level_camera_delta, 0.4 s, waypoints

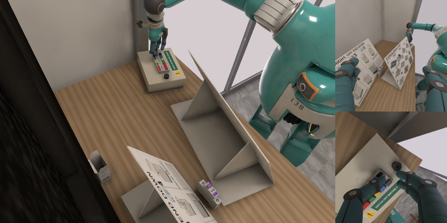R 2 644 845, 9 97 21, 38 -23 90, 21, tips 0 -20 145, 12 19 146, -12 19 147. L 424 326 158, -71 40 58, 63 0 78, 126, tips 0 75 145, 12 -74 147, -12 -74 147. Base. Camera 739, 5 78 62, 100 -7 0

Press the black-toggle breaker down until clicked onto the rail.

R500507504500500500501t500499500i500500500m500501500 L500500500 B500500500
